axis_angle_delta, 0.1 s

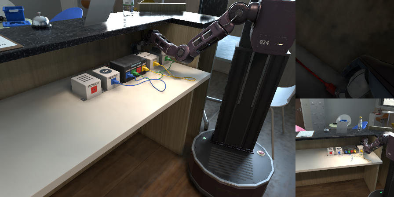R -83 -741 787, -7 -26 -96, -40 -88 27, 27, tips 12 19 104, 18 59 105, 3 59 105, -10 59 102, -23 61 91. Base. Camera 1190 -187 1257, -81 -29 -51, -35 93 4

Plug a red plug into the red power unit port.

position: 0.4 0.5 -0.9; rotation: 0.91 -0.37 -0.20 5.1; gripper: 2.7; thumb: 0.0 0.0 0.0; index: 0.0 0.0 0.0; middle: 0.0 0.1 0.0; ring: 0.0 0.0 0.0; little: 0.0 -0.1 0.1
base: 0.0 0.0 0.0
